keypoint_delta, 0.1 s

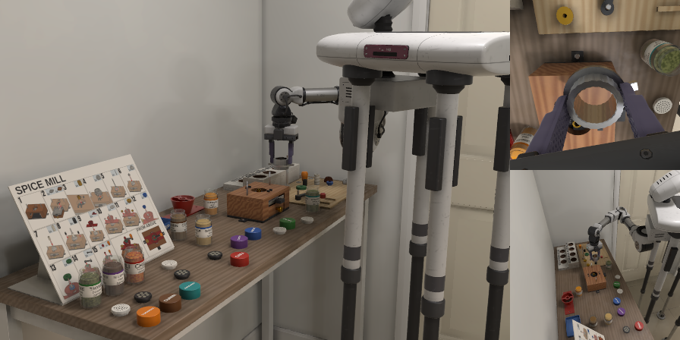R 91 447 2043, 0 100 0, 95 0 -31, 54. Base. Camera 620, 0 23 97, 100 0 0

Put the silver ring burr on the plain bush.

R456502462512500505486501494
